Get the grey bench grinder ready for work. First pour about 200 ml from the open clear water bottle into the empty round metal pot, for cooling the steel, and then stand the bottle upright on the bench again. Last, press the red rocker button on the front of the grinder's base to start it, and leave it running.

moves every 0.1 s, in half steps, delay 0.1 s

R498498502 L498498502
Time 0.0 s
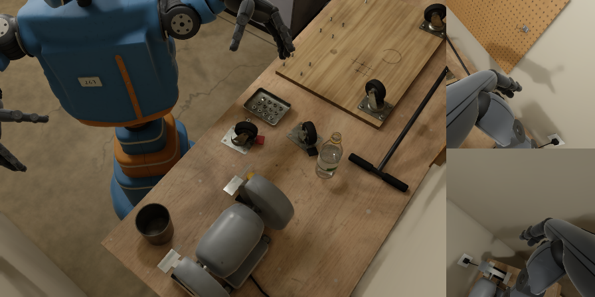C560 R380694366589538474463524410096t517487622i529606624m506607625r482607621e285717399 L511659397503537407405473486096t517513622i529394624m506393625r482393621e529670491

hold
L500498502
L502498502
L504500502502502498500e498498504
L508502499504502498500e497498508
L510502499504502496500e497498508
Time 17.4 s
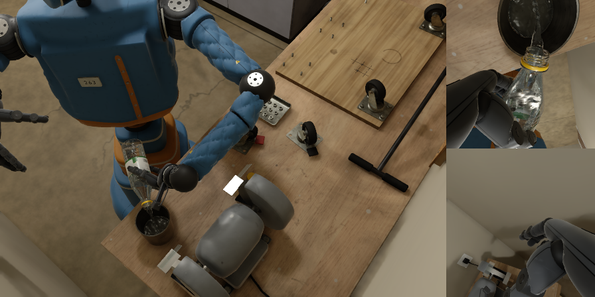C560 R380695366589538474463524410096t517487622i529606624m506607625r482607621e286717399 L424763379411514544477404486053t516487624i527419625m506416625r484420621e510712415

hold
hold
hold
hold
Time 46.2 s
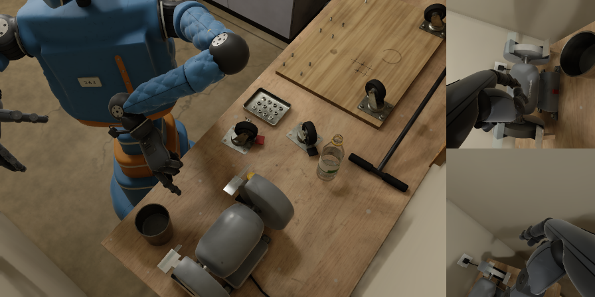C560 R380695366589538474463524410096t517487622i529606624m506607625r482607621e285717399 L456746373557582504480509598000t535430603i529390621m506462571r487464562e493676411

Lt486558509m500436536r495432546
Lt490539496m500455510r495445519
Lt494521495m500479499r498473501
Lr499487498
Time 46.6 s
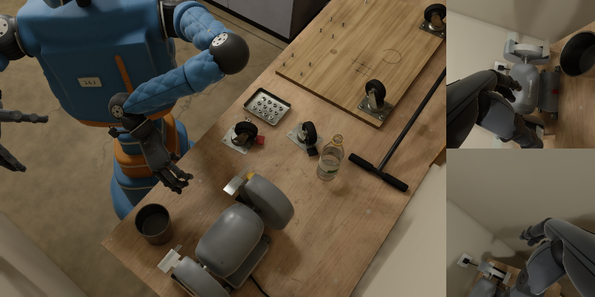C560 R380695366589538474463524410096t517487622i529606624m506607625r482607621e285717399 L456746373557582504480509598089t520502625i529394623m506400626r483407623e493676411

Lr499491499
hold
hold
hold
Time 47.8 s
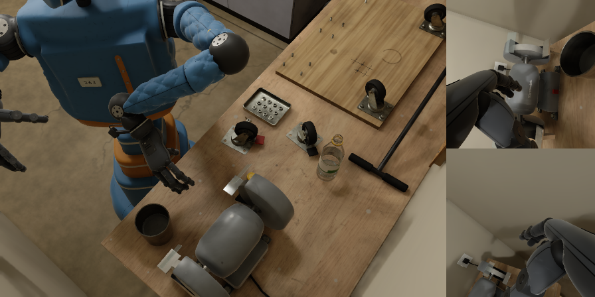C560 R380695366589538474463524410096t517487622i529606624m506607625r482607621e285717399 L456746373557582504480509598096t517513622i529394623m506393624r482393621e493676411

hold
hold
hold
hold
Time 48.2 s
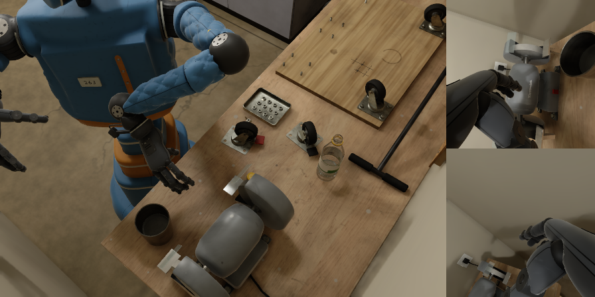C560 R380695366589538474463524410096t517487622i529606624m506607625r482607621e285717399 L456746373557582504480509598096t517513622i529394623m506393624r482393621e493676411

hold
hold
hold
hold
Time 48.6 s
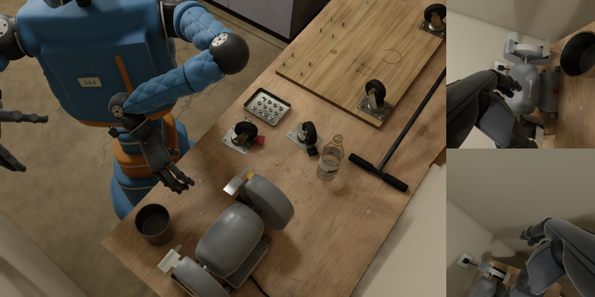C560 R380695366589538474463524410096t517487622i529606624m506607625r482607621e285717399 L456746373557582504480509598096t517513622i529394623m506393624r482393621e493676411

hold
hold
hold
hold
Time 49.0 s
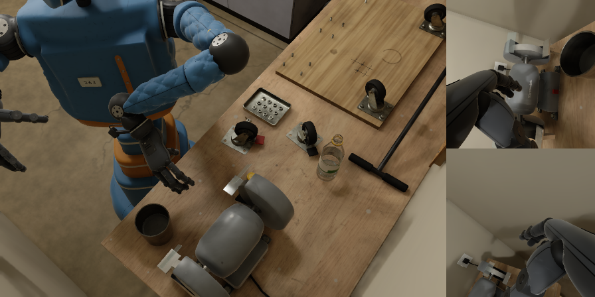C560 R380695366589538474463524410096t517487622i529606624m506607625r482607621e285717399 L456746373557582504480509598096t517513622i529394623m506393624r482393621e493676411

done
